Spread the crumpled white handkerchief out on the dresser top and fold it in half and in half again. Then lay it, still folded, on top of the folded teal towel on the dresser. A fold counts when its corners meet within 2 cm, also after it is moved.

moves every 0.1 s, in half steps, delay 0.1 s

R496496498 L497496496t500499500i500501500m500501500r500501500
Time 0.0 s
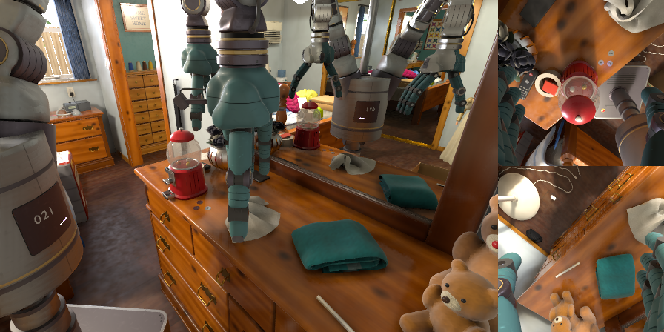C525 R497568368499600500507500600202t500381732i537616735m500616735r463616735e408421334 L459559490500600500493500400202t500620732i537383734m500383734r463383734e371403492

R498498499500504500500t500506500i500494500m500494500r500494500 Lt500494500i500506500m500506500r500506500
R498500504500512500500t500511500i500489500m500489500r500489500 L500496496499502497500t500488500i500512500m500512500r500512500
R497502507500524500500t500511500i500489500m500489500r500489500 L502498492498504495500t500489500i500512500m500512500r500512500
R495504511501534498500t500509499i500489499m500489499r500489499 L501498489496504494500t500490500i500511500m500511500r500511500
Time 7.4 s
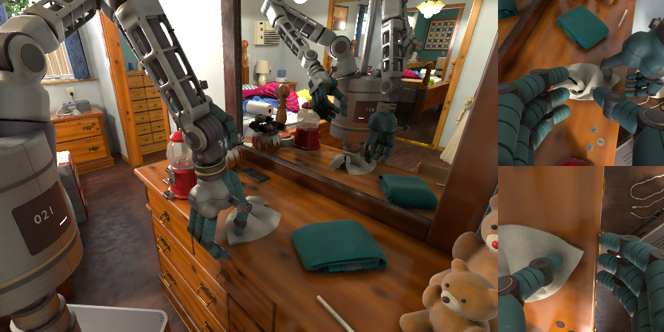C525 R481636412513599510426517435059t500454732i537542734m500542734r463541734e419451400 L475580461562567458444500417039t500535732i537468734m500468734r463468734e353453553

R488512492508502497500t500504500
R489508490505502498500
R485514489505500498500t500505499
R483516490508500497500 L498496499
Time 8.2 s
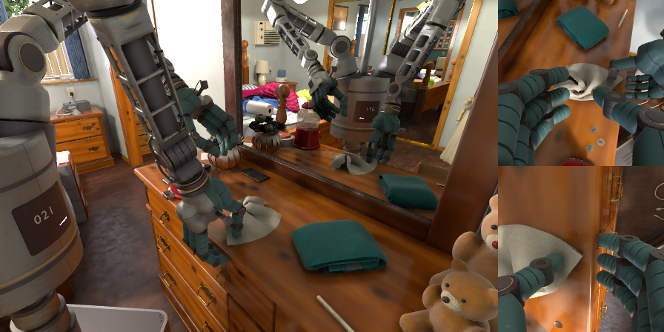C525 R479639410526594521429534438057t500456732i537541734m500541734r463541734e435457346 L475580461562567458444500417039t500535732i537468734m500468734r463468734e353453553

R493510490512500488500e512566395
R491510491514500489500t500504500e506570397
R490512489516500485500e502584388
R490514489520500481500e494600380
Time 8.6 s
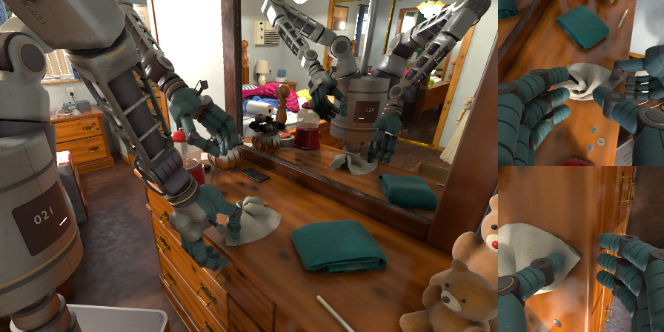C525 R478640410534589528433545441056t500457732i537541734m500541734r463541734e437469324 L475580462562567458444500417039t500535732i537468734m500468734r463468734e353453553

R485516484522500477500e484616373
R482518483525500474500e475624375
R478518481525500474500e463632381
R476516480524500476500e450636386
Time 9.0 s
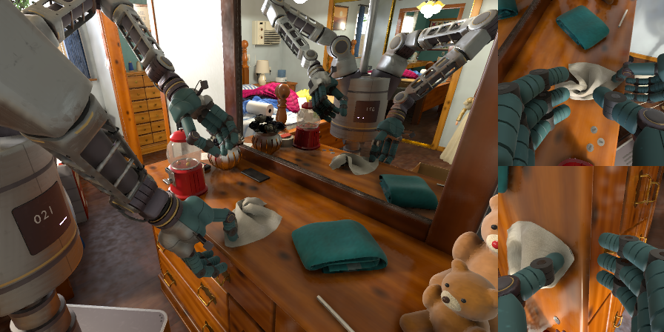C525 R477642408548578541442563449056t500456732i537541734m500541734r463541734e435490299 L475580462562567458444500417039t500535732i537468734m500468734r463468734e353453553

R476514480518500480500e447618402 Le504502502
R478510481514500484500t500506499e450592423
R484506488509500491500e464558450
R490504493e483528479
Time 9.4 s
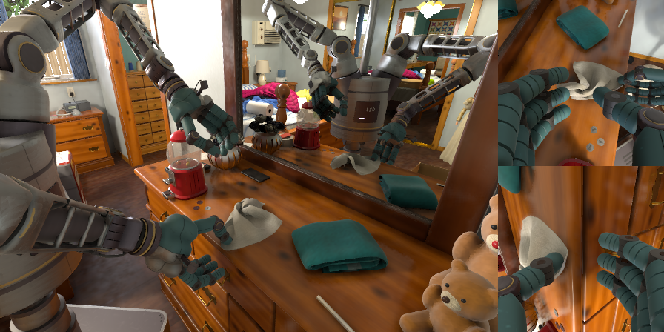C525 R473644405559563550452577458057t500456733i537541734m500541734r463541734e425512280 L475580462562567458444500417039t500535732i537468734m500468734r463468734e353453553

Rt500506498e496506494
hold
L496496498
R493498492500500500500
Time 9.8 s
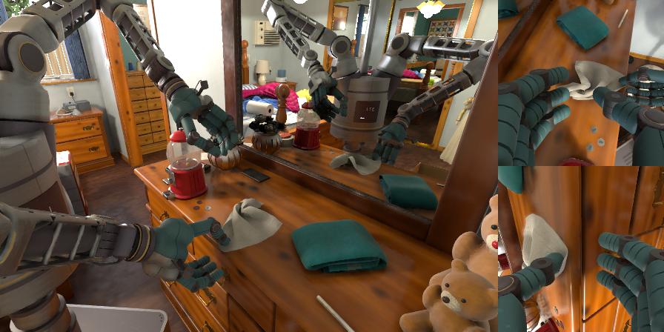C525 R473644404560561551454579460056t500457732i537541734m500541734r463541734e422516277 L475580462562567458444500417039t500535732i537468734m500468734r463468734e353453553

R487494485
R492486485504500497500e486500482
R501476487508498493500 L497496496
R511472490509498491500t500498500
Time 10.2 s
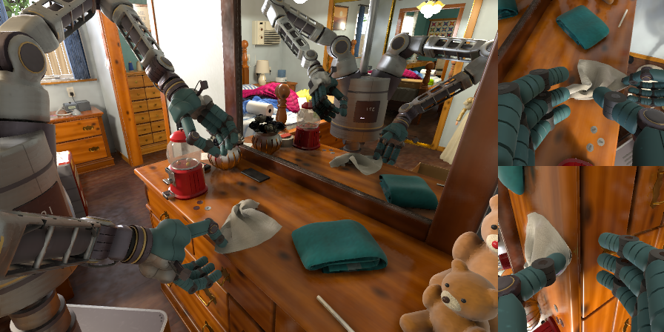C525 R471643403561560552454580461052t500460731i537541734m500541734r463541734e420516274 L475580462562567458444500417039t500535732i537468734m500468734r463468734e353453553

R516474490507500490500t500496501
R512482493506500492500 L498496499
Rt500497501
hold
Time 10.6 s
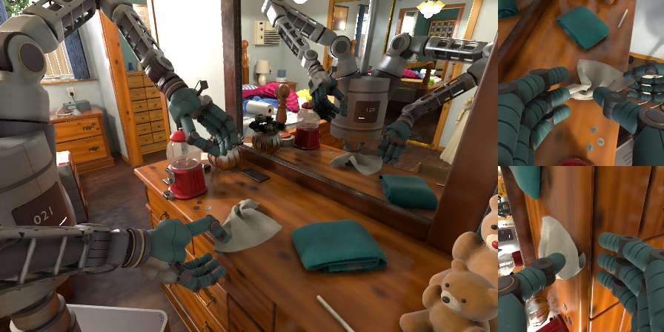C525 R474639401564554555460584465054t500458731i537541734m500541734r463541734e415519268 L475580461562567459444500417039t500535732i537468734m500468734r463468734e353453553

hold
hold
hold
Rt500504500i500497500m500497500r500496500
Rt500505500i500496500m500496500r500495500
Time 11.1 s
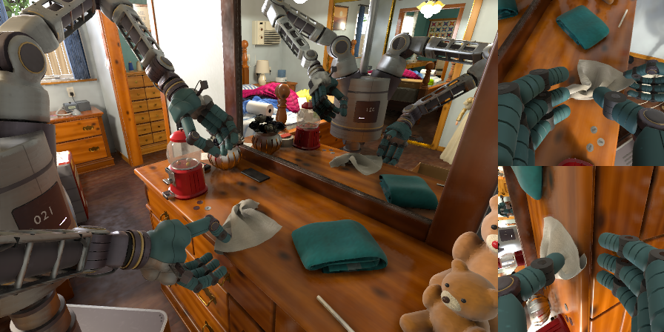C525 R475638401564553556460585465055t500457732i537541734m500541734r463541734e414519268 L475580462562567458444500417039t500535732i537468734m500468734r463468734e353453553

Ri500496500m500496500
Rt500505500i500496500m500496500r500495500
Rt500505500i500496500m500496500r500496500
Rt500505500i500496500m500496500r500496500
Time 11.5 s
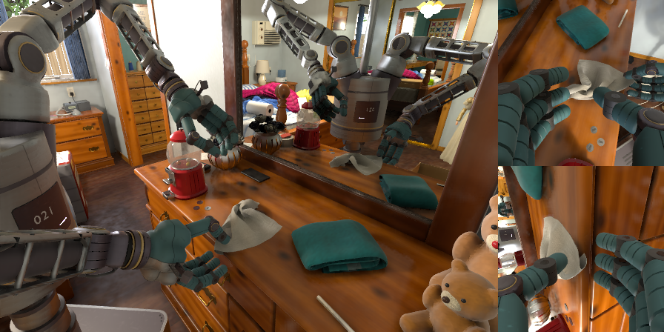C525 R475638401564553556460585465045t500463732i537536734m500536734r463535734e414519268 L475580461562567459444500417039t500535732i537468734m500468734r463468734e353453553

Rt500505500i500496500m500496500r500496500
Rt500504500i500496500m500496500r500496500
Rt500504500i500496500m500496500r500496500
Rt500504500i500496500m500496500r500496500
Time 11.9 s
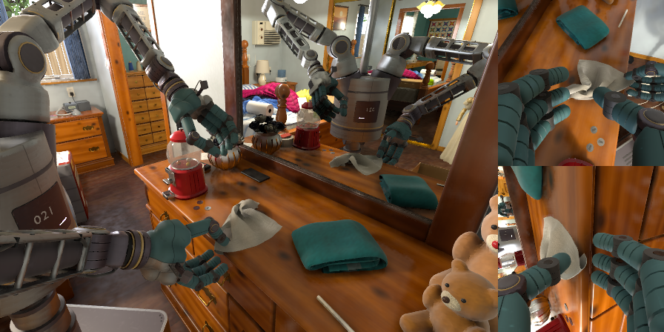C525 R475638401564553556460585465035t500468732i537531734m500531734r463530734e414519268 L475580462562567459444500417039t500535732i537468734m500468734r463468734e353453553

Rt500504500i500496500m500496500r500496500
Rt500504500i500496500m500496500r500496500
Rt500504500i500496500m500496500r500496500
Rt500504500i500496500m500496500r500496500
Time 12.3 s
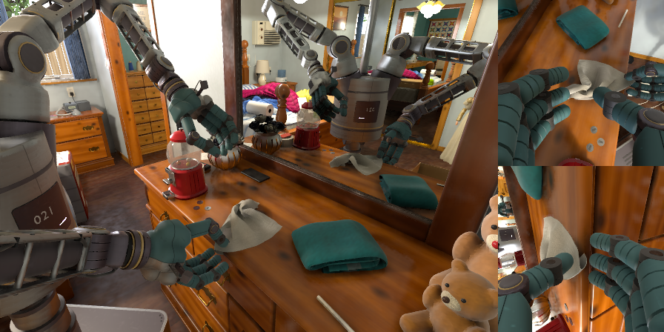C525 R475638401564553556460585465025t500473732i537526734m500526734r463526734e414519268 L475580462562567459444500417039t500535732i537468734m500468734r463468734e353453553

Rt500504500i500496500m500496500r500496500
Rt500504500i500496500m500496500r500496500
Rt500504500i500496500m500496500r500496500
Rt500504500i500496500m500496500r500496500
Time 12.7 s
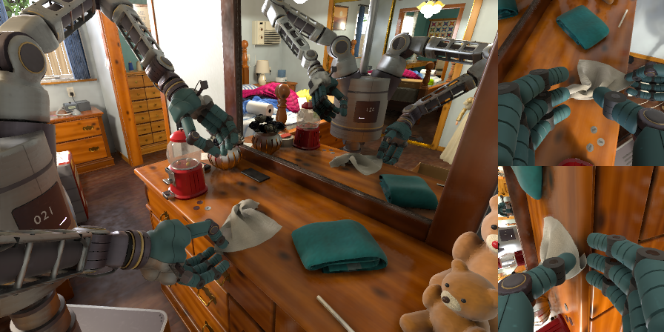C525 R475638401564553556460585465016t500477731i537522734m500522734r463521734e414519268 L475580462562567459444500417039t500535732i537468734m500468734r463468734e353453553

Rt500504500i500496500m500496500r500496500
Rt500504500i500496500m500496500r500496500
Rt500504500i500496500m500496500r500496500
Rt500504500i500496500m500496500r500496500
